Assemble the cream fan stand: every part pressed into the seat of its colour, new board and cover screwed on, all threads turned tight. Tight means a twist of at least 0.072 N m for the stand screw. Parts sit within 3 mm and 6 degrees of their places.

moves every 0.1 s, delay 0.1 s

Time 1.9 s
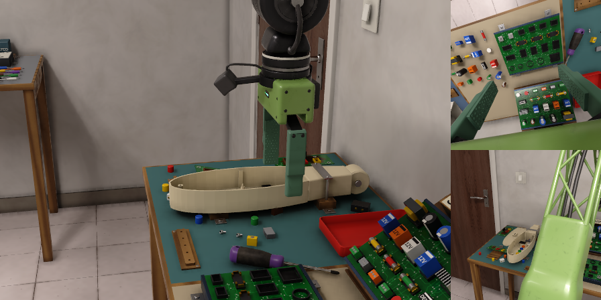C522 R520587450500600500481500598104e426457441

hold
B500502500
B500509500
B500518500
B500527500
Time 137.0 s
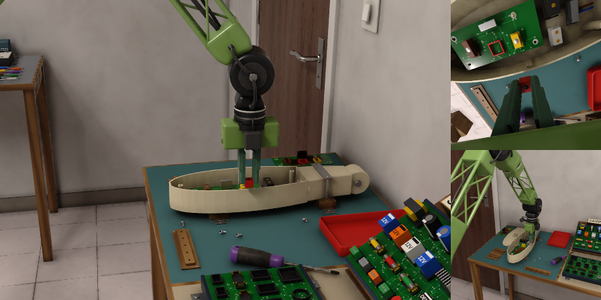C522 R512634545500600500599500514016e433486540

R480513522500497500500
R484518517500498500500
R489519512500498501500
R494514506
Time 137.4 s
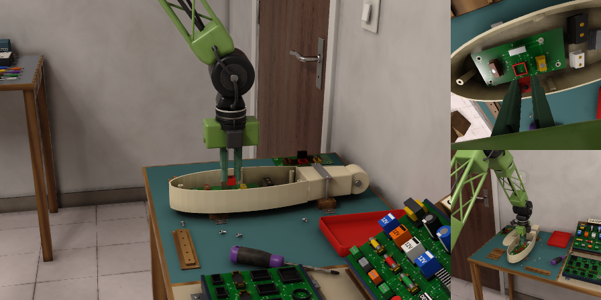C522 R503638554500600500598500518016e431485546

hold
hold
R500500500
hold
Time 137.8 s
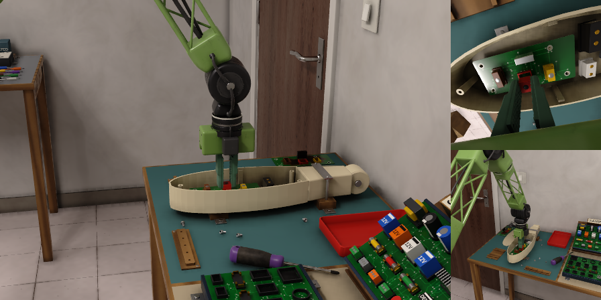C522 R502642556500600500598500519016e433486548

hold
R500504501501500500500
R500507502502500500500
R500509502
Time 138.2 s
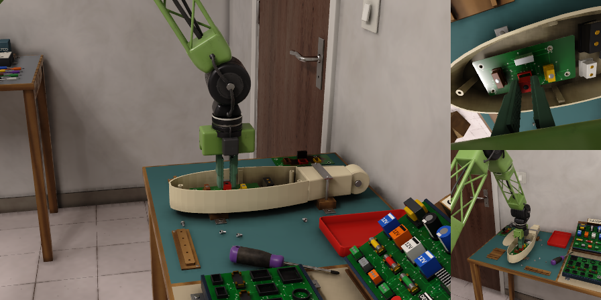C522 R502642556500600501598500519016e433487548

R500508501
hold
hold
R500502500500500500511
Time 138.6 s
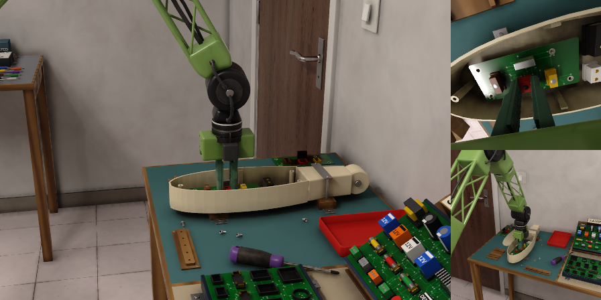C522 R502645556500600502598500519016e435488548

R500500500
hold
R500498500
R500492500
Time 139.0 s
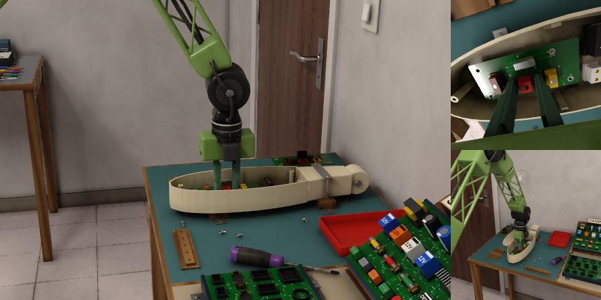C522 R502645556500600502598500519027e435488548

R501486500
R502484499
R505487498
R516489494500499500500
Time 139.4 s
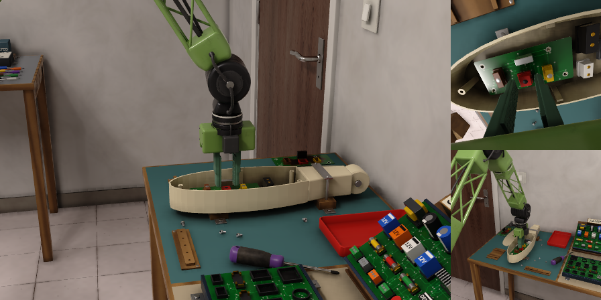C522 R502639556500600502598500519027e432485547

R528490490500498500486
R533493488
R534496488500499500500
R541499487499498500500
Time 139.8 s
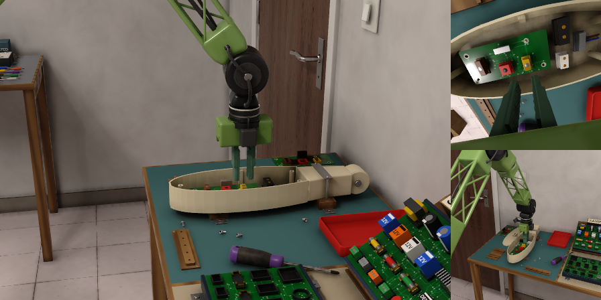C522 R512636552499600502598500521013e435487544

R547501484499497499500
R546510484
R540518486500498499500
R536527489499498500500
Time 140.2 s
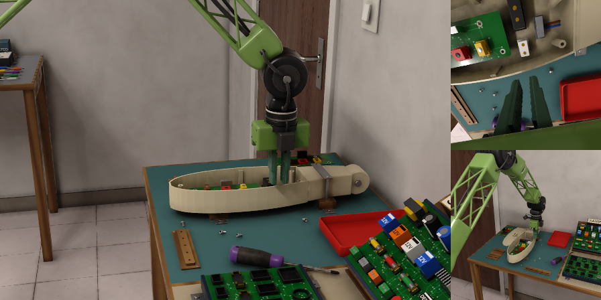C522 R531636546500600501597500524013e444498541

R530529490
R518528493500499499500
R507523497
R502513499
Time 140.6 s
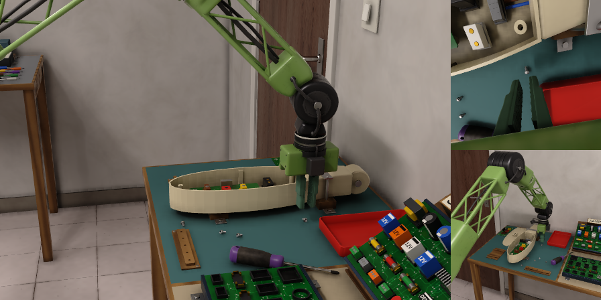C522 R544650541499600500596500527013e456513538

hold
hold
hold
R500505501500501500500
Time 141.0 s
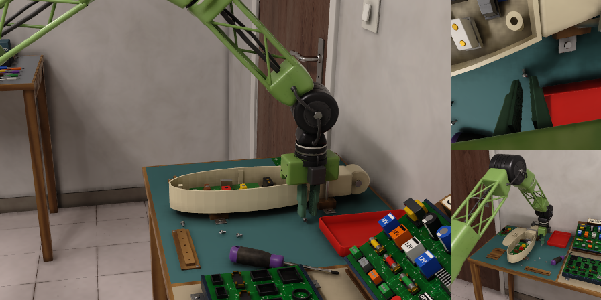C522 R544652541500600500596500527013e456514538

R499510500
R500512500
R500510500500501500495
R500507500
